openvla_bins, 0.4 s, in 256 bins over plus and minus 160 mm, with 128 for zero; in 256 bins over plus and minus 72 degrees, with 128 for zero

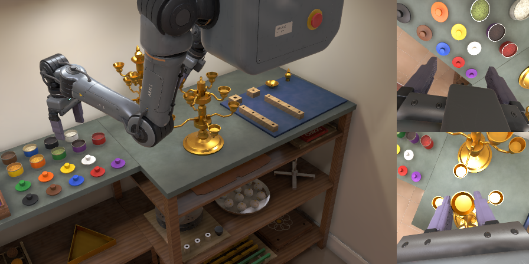R -65 -176 1448, -41 65 64, 38 -51 77, 41. L -410 -15 1356, 4 83 56, 36 -53 77, 94. Base. Camera 898, -3 -83 -56

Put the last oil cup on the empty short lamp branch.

128 128 128 128 128 128 138 128 128 128 128 128 128 255 128 128 128
